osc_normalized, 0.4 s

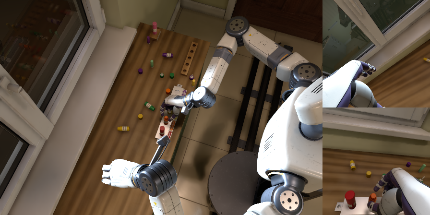R 525 -44 845, 16 43 -89, 94 -34 0, 14, tips 15 27 124, 15 67 126, 7 43 68, -10 40 63, -22 40 56. L 539 307 1171, 0 0 -100, -100 0 0, 96, tips 15 12 123, 21 -106 124, 4 -106 125, -13 -107 122, -28 -104 102. Base. Camera 380 467 2144, 13 -38 -92, -94 -33 1

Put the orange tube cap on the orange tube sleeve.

[0.030, -0.111, 0.134, -0.068, -0.044, 0.285, 0.54, 0.002, -0.021, 0.000, 0.001, 0.022, 0.000, -0.003, 0.000, 0.021, 0.000, 0.000, 0.007, -0.001, 0.001, 0.007, 0.000, 0.000, 0.000, 0.000, 0.000, 0.000, -1.00, 0.000, 0.000, 0.000, 0.000, 0.000, 0.000, 0.000, 0.000, 0.000, 0.000, 0.000, 0.000, 0.000, 0.000, 0.000, 0.000, 0.000, 0.000]
